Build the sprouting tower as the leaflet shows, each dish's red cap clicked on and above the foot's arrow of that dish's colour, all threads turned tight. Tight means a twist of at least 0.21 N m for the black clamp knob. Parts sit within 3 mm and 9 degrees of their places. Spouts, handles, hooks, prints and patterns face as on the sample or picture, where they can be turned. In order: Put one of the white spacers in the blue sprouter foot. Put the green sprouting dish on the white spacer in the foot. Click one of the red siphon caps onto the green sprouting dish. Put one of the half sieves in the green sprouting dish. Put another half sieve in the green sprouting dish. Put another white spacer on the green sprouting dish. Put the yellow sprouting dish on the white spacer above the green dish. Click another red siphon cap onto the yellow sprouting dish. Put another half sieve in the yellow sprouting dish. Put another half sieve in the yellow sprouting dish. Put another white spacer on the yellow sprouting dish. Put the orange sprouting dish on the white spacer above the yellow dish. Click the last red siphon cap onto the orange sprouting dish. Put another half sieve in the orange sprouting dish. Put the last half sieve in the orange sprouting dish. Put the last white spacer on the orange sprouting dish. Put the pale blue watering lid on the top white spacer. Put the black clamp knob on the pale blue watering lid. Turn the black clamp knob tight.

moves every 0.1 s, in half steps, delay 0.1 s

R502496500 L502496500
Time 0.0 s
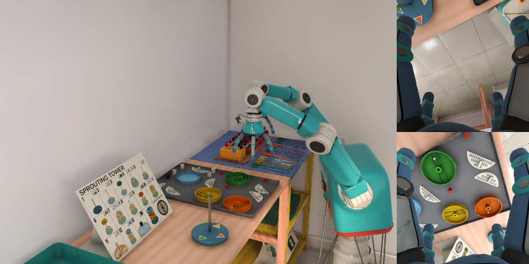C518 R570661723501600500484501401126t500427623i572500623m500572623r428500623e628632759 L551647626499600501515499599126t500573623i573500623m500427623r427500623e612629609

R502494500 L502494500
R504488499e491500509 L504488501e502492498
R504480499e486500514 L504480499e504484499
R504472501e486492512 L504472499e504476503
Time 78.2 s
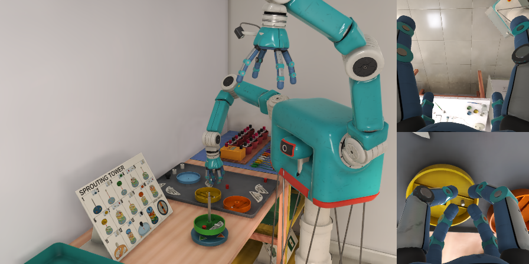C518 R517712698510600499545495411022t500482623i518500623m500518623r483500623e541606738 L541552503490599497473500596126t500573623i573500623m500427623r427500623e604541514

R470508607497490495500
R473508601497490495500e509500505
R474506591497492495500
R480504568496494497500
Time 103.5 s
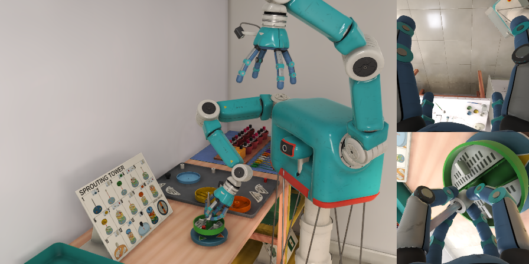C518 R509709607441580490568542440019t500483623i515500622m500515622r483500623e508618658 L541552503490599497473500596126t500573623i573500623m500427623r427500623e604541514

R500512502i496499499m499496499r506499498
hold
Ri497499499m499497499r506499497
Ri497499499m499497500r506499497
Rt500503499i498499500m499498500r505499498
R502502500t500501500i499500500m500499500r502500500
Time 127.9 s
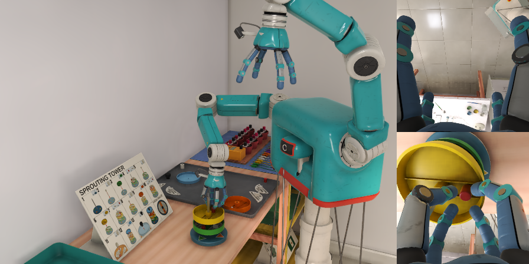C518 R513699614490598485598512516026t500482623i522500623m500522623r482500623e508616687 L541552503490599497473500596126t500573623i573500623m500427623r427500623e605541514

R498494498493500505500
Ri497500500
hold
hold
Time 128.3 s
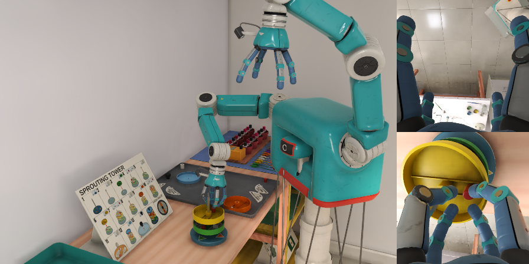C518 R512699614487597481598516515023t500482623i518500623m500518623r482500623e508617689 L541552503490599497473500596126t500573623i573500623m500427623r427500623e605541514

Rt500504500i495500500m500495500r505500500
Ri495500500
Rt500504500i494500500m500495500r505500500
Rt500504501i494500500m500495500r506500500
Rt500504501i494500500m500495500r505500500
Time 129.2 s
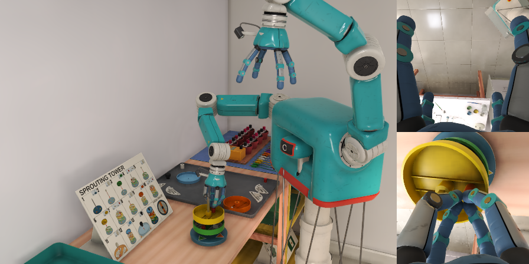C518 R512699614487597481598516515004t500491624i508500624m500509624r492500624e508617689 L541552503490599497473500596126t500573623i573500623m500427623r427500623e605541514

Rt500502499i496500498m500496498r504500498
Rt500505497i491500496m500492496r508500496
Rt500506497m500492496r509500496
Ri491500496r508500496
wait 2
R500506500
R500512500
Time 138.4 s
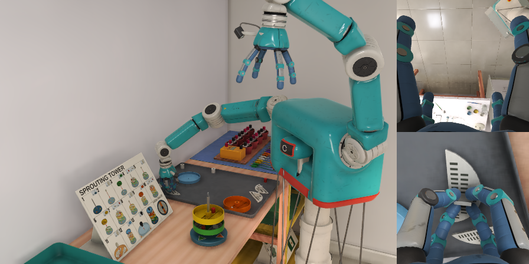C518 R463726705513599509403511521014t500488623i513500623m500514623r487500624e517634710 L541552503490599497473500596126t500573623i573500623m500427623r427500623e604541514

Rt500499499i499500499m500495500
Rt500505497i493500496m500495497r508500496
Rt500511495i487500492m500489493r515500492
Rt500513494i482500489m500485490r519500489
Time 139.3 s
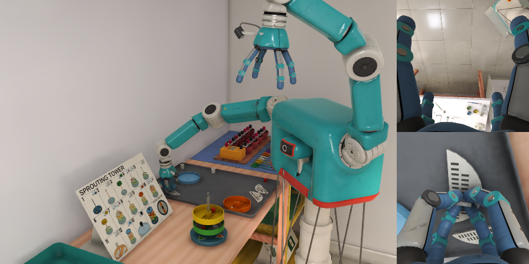C518 R463726705513599509403511521007t500490623i509500623m500511622r490500623e517634710 L541552503490599497473500596126t500573623i573500623m500427623r427500623e604541514

R502482498
R502464498
R507446493500498500500
R516440484498492500500
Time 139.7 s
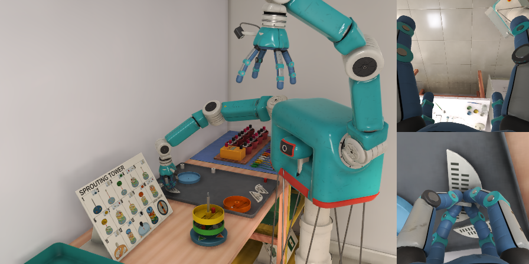C518 R463721705513599509403511520007t500490623i509500623m500511622r490500623e518632712 L541552503490599497473500596126t500573623i573500623m500427623r427500623e604541514

R532448464498480502500
R547462444498470502500e512450526
R557470432496466501500
R561474428496462501500t500511494i484501491m501487493r517501490
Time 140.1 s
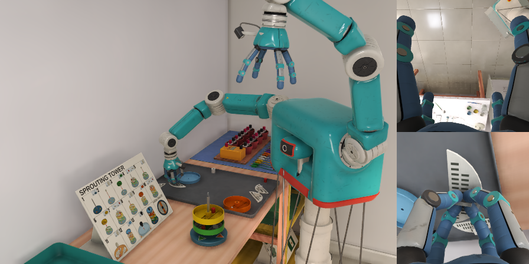C518 R471712695510599509401510504007t500490623i509500623m500511622r490500623e520621718 L541552503490599497473500596126t500573623i573500623m500427623r427500623e604541514

R563474428496462499500
R563474426496462499500
R561472426498462502500i485501491r517501490
R559472428498462502500i485501491r517501490e494480489
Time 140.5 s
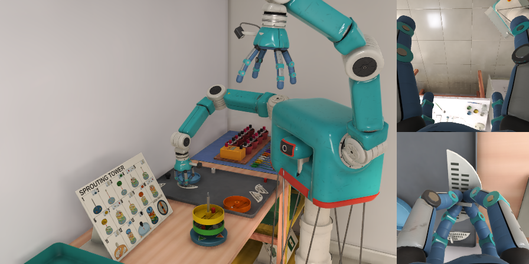C518 R484706679506599509404508475007t500490623i509500623m500511622r490500623e522615721 L541552503490599497473500596126t500573623i573500623m500427623r427500623e604541514

R559472426498462500500i485501491m501487493r517501490
R559474428498462500500i485501491m501487493r517501490
R561474428498462502500i485502491m501487493r517502490
R561474426500462502500i485502491m501487493r517502490
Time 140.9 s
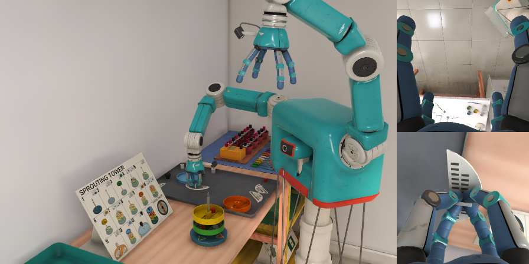C518 R496701663503600509415507448007t500490623i509500623m500511622r490500623e520612718 L541552503490599497473500596126t500573623i573500623m500427623r427500623e604542514

R559472426500462500500i485502491m501487493r517502490
R559472428500462500500i485502491m501487493r517502490e475492452
R561474428500460502500t500512493i485502491m501487493r517502490e474490446
R561476426502460502500i485502491m501487493r517502490e471494435
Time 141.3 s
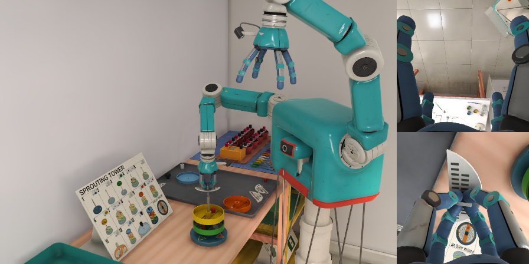C518 R509695647499600509433506426007t500490623i509500623m500511622r490500623e515610709 L541552503490599497473500596126t500573623i573500623m500427623r427500623e604542514

R559480428502462500500i485502491m501487493r517502490e473498425
R561482426502462500500i485502491m501487493r517502490
R563486426502462500500i485502491m501487493r517502490
R559490428502462502500i485502491m501487493r517502490
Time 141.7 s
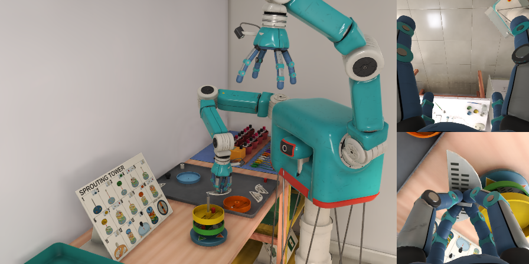C518 R522691631495599509458506409007t500491623i509500623m500511622r490500623e509610693 L541552503490599497473500596126t500573623i573500623m500427623r427500623e604541514

R551494429502462502500i485502491m501487493r517502490
R535498428502462502500i485503491m501487493r517503490
R508498430504462501500i485503491m501487493r517503490
R484498433504464501500i485503491m501487493r517503490
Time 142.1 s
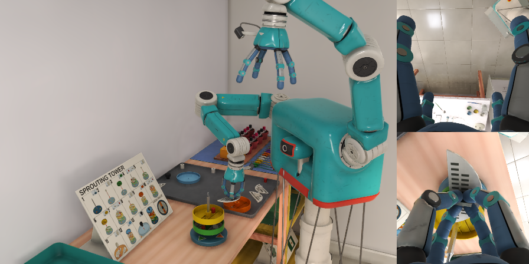C518 R531691615491599509486508401007t500491623i509500623m500511622r490500623e506611674 L541552503490599497473500596126t500573623i573500623m500427623r427500623e604541514

R459498437504464501500i485503491m501487493r517503490
R444500443504466503500i485503491m501487493r517503490
R445508460502472502500i485503491m501487493r517503490
R457516477502480500500i485503491m501487493r517503490e502506486
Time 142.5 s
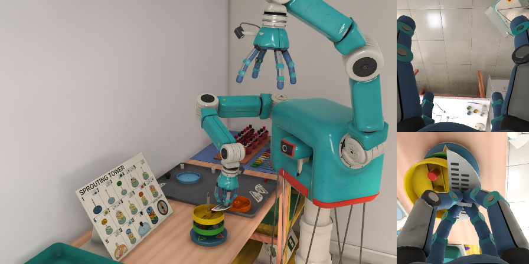C518 R521691602487599509511511401007t500491623i509500623m500511622r490500623e507612662 L541552503490599497473500596126t500573623i573500623m500427623r427500623e604541514

R470520496i485503491m501487493r517503490
R483518506i485503491m501487493r517503490
R493512507i485503491m501487493r517503490
R497502504500500502500i485503491m501487493r517503490
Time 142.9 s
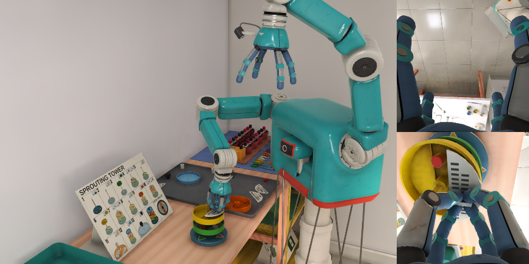C518 R516696601487599509518512402007t500491623i509500623m500511622r490500623e507614661 L541552503490599497473500596126t500573623i573500623m500427623r427500623e604542515

R502498500i485503491m501487493r517503490
Ri485503491m501487493r517503490
R502498500i485503491m501487493r517503490
R497506504500498500500i485503491m501487493r517503490
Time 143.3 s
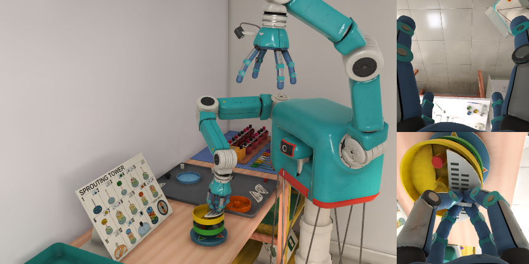C518 R515696601486599509518512402007t500491623i509500623m500511622r490500623e507614661 L541552503490599497473500596126t500573623i573500623m500427623r427500623e604542515

R497514506i485503491m501487493r517503490
R499520504i485503491m501487493r517503490
R502522502i485503491m501487493r517503490
R502522500i485504491m501487493r517503490
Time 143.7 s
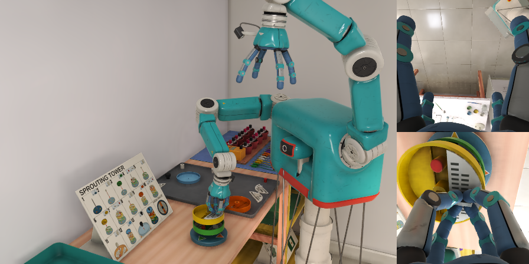C518 R515700602486599509519512402007t500491623i509500623m500511622r490500623e507616661 L541552503490599497473500596126t500573623i573500623m500427623r427500623e604542515

R502518500t500509495i488503493m501490495r513503492
Rt500503499i496501498m500497499r505501498
R502500500t500499500i501500500m500501500r499500500
Rt500498500i502500500m500502500r498500500
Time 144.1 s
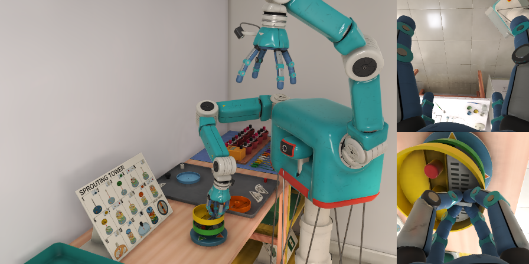C518 R515703602486599509519512402009t500490623i510500623m500512623r489500623e507619661 L541552503490599497473500596126t500573623i573500623m500427623r427500623e604542515

Rt500497499i503500499m500503499r497500499
Rt500496500i504500500m500504500r496500500
Rt500495500i506500500m500506500r495500500
Ri507500500m500507501
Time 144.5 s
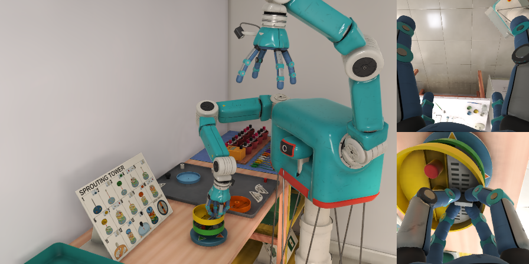C518 R515703602486599509519512402015t500486623i513500623m500514622r485500623e507619661 L541552503490599497473500596126t500573623i573500623m500427623r427500623e604542515

Ri507500501m500508502r498500500
Ri507500501m500508502
Ri506500502m500508502
R502496498i506500502m500508502
R504494499m500508503
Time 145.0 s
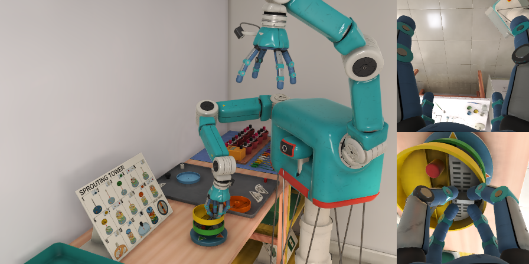C518 R515703602486599509519512402021t500483623i516500622m500517622r483500623e507619661 L541552503490599497473500596126t500573623i573500623m500427623r427500623e604542515

Ri505500502
Ri504500502
Ri503500502
hold
R504496499i502500501m500505502
R504486499500498500500
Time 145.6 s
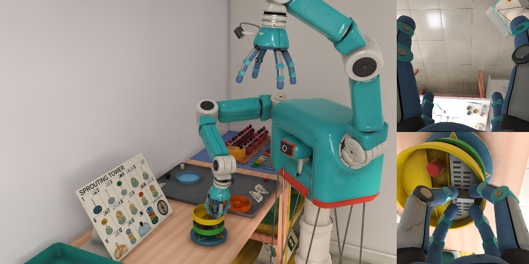C518 R515702602486599509519512402024t500483623i519500624m500520623r483500623e507618661 L541552503490599497473500596126t500573623i573500623m500427623r427500623e604542515

R508474497m500504502
R517464494502498500500i498500499m500501500
R529462496502496498500t500499500m500497499
R536472515503488496500m500495498
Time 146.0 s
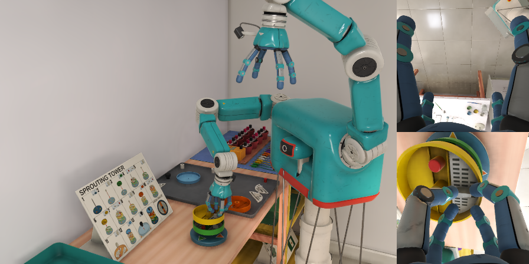C518 R517698601486599510520512403027t500483623i520500624m500523625r483500623e507616661 L541552503490599497473500596126t500573623i573500623m500427623r427500623e604542515

R543490541503480494500m500495499
R545502563503474492500e494490544
R547510576504470488500e494492554
R538514582504468488500
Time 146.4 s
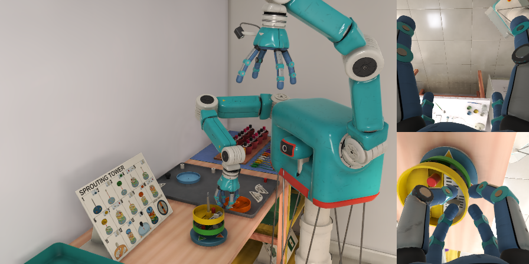C518 R525695609489599510534513407023t500482623i518500623m500519623r483500623e507613665 L541552503490599497473500596126t500573623i573500623m500427623r427500623e604541514

R526520587504466488500
R507522588502466488500
R493524588502468488500
R488524579501472490500
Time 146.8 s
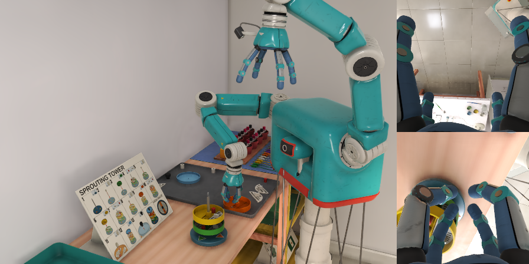C518 R531699627495599509557510418023t500482623i518500623m500518623r483500623e507613681 L541552503490599497473500596126t500573623i573500623m500427623r427500623e604541514

R488520567501476492500
R491512545501482496500
R496506528500490498500
R498502514500496498500
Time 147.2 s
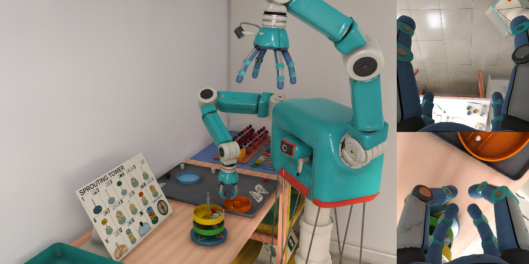C518 R528704641499600509571507430023t500482623i518500623m500518623r483500623e510613696 L541552503490599497473500596126t500573623i573500623m500427623r427500623e604541514

hold
hold
hold
B500500496
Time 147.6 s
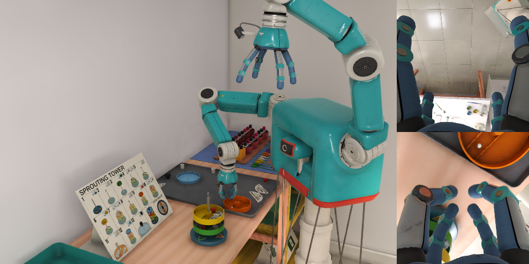C518 R528705643500600509573506432023t500482623i518500623m500518623r483500623e510613697 L541552503490599497473500596126t500573623i573500623m500427623r427500623e604541514

B500500485
B500500467
L500492516502506502500 B500499451
R502498502 L497492518 B500498442
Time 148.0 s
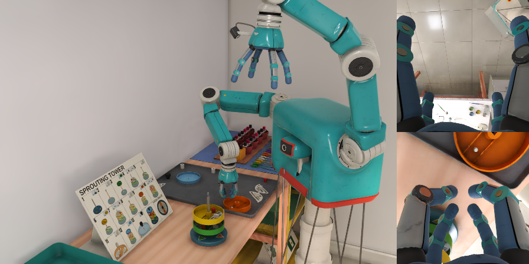C518 R530705646500600509569507428023t500482623i518500623m500518623r483500623e514613701 L537552506490599498477500597126t500573623i573500623m500427623r427500623e600541514

B500497435
L498498500 B500495432
B500493435
L500498500 B500491445
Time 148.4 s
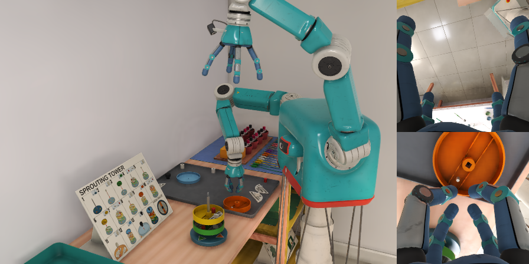C518 R538705660502600509555507417023t500482623i518500623m500518623r483500623e533613716 L519551522489599501498499600126t500573623i573500623m500427623r427500623e583541517

B500489458
B499488474
L501498496 B498486491
L505502481498494498500
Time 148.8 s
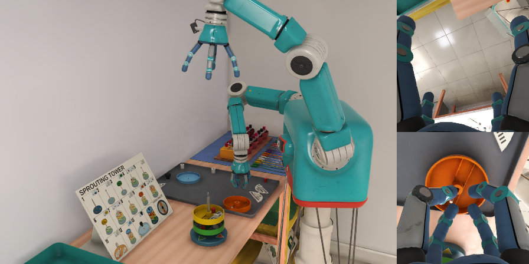C518 R545705668503600509543507410023t500482623i518500623m500518623r483500623e547613725 L507551535489599502511499599126t500573623i573500623m500427623r427500623e570541521

R504496499
hold
hold
hold
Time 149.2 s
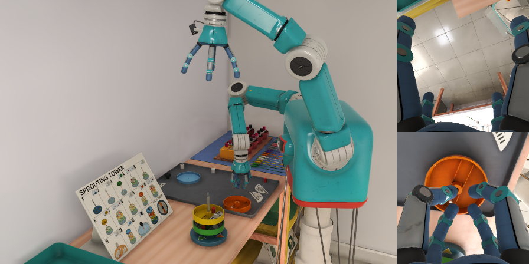C518 R545705668503600509543507410023t500482623i518500623m500518623r483500623e547613725 L507552532490600502509499600126t500573623i573500623m500427623r427500623e570541520

hold
hold
R507500507500496500500 B500500500
R512502516498492498500
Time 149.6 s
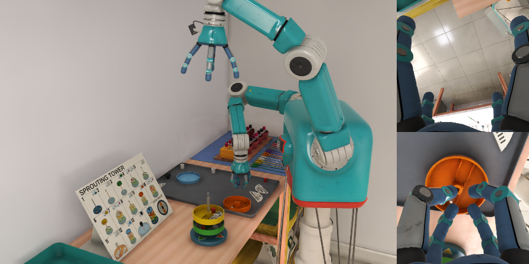C518 R545705668503600509543507410023t500482623i518500623m500518623r483500623e547613725 L507552532490600501509499600126t500573623i573500623m500427623r427500623e570541520

R520508531499486496500
R532510545497480493500
R544512559497474492500
R548516570495470491500
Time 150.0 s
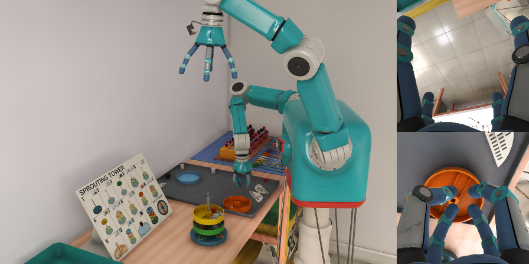C518 R549707674505600508552504415023t500482623i518500623m500518623r483500623e552612730 L506552533490600501509499600126t500573623i573500623m500427623r427500623e569541520

R548520574495468491500
R548520574495468491500
R548518572495468491500
R548516570493468491500
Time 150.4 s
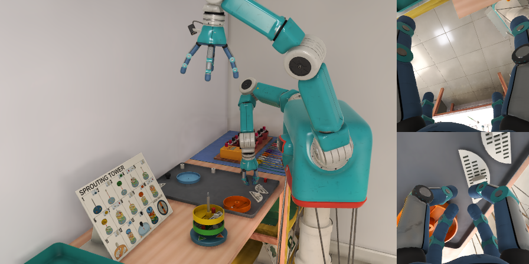C518 R559711690510599506571497429023t500482623i518500623m500518623r483500623e565611741 L507552533490600501509499600126t500573623i573500623m500427623r427500623e569541520

R543516563493470491500
R535514552495476493500e549496523
R525508536497484495500e540500518
R515502522498490498500
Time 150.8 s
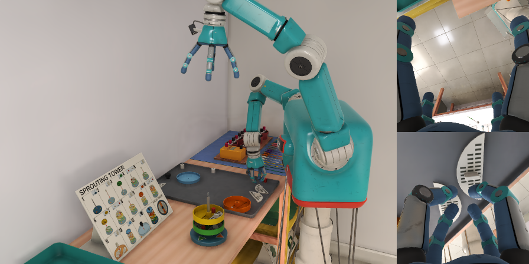C518 R569715703514599504584490446023t500482623i518500623m500518623r483500623e578609748 L507552533490600501509499600126t500573623i573500623m500427623r427500623e570541520

R507500509
hold
hold
hold
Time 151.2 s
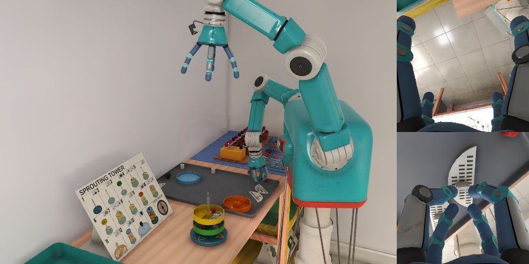C518 R571716706515599504586489450023t500482623i518500623m500518623r483500623e582609749 L507552533490600501509499600126t500573623i573500623m500427623r427500623e570541520

R502510498
R504522499
R504530499500498500500
R504532499
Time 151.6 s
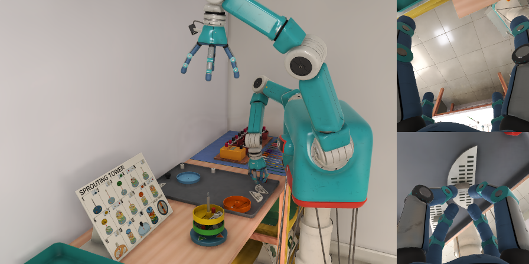C518 R571718706515599504586489450023t500482623i518500623m500518623r483500623e580611749 L507552533490600501509499600126t500573623i573500623m500427623r427500623e570541520

R506530501
R506522501
R504510501
R502502500
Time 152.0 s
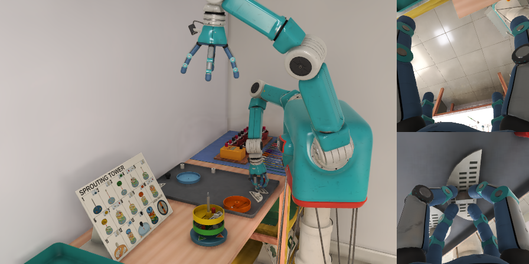C518 R572725706515599504586488451023t500482623i518500623m500518623r483500623e577616748 L507552533490600501509499600126t500573623i573500623m500427623r427500623e570541520

hold
Rt500504500i496500500m500495500r504500500
Ri495500500r505500500
Rt500504500i495500500m500494500r505500500
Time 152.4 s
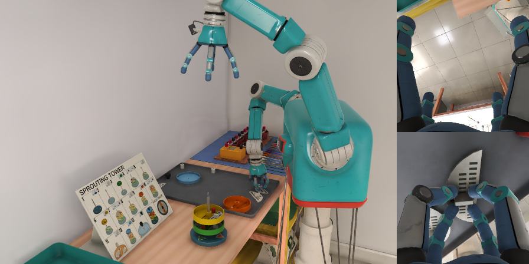C518 R572725706515599504586489451021t500483623i518500623m500517623r483500623e577616748 L507552533490600501509499600126t500573623i573500623m500427623r427500623e570541520

Rt500505500i495500500m500494500r506500500
Ri495500500m500494500r506500500
Ri494500499r506500499
Rt500503498i494500497m500494497r505500497
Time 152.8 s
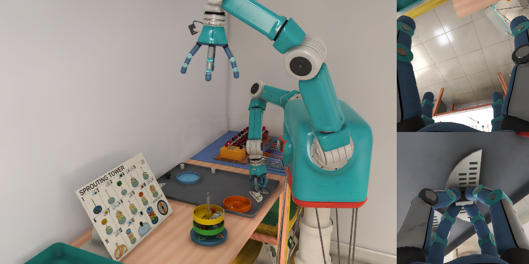C518 R572725706515599504586489451011t500488623i513500624m500512624r488500624e577616748 L507552533490600501509499600126t500573623i573500623m500427623r427500623e570541520

Rt500507496i489500494m500488493r511500493
Rt500511493i483500489m500483488r517500489
hold
Rm500484490r515500491
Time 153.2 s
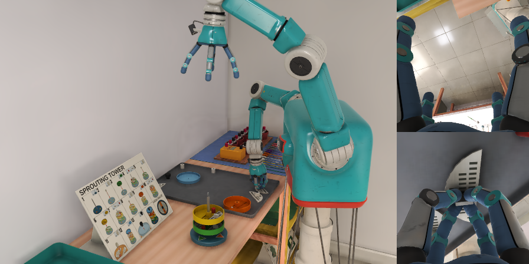C518 R572725706515599504586489451008t500489623i511500623m500509623r490500623e577616748 L507552533490600501509499600126t500573623i573500623m500427623r427500623e570541520

Ri485500491m500485491
hold
hold
R500484500
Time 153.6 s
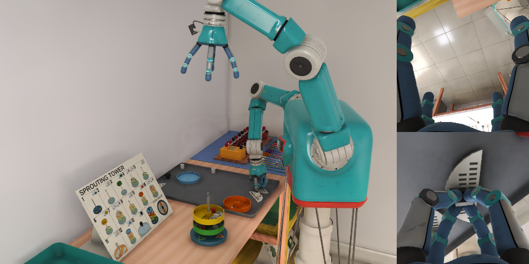C518 R572725706515599504586489451007t500489622i511500623m500509623r491500623e577616748 L507552533490600501509499600126t500573623i573500623m500427623r427500623e570541520

R500468498
R495448491500502500500
R488438482500506500500
R469446461500512500500
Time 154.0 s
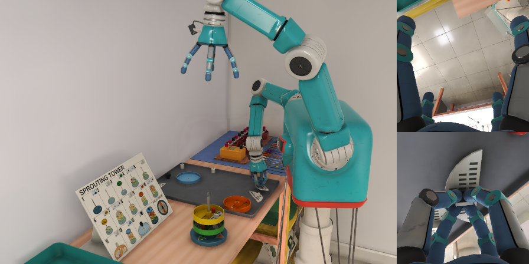C518 R571719705515599504586489450007t500489622i511500623m500509623r491500623e579612749 L507552533490600501509500600126t500573623i573500623m500427623r427500623e570541520

R452460440500516500500
R440466426500520502500
R435468422500522502500
R435470422500522500500e423496448
